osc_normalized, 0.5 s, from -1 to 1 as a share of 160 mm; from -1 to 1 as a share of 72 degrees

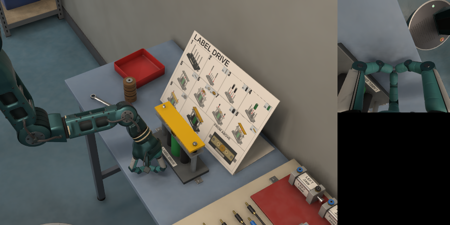R 419 -150 18, 0 0 -100, -47 88 0, 8, tips 0 -12 135, 11 6 135, -11 6 135. Base. Camera -37 -922 1263, 39 56 -74, 82 -57 1

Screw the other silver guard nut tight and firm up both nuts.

[0.184, 0.136, 0.638, -0.001, -0.003, 0.241, 1.00, 0.000, 0.000, 0.000, 0.000, 0.000, 0.000, 0.000, 0.000, 0.000, 0.000, 0.000, 0.000]
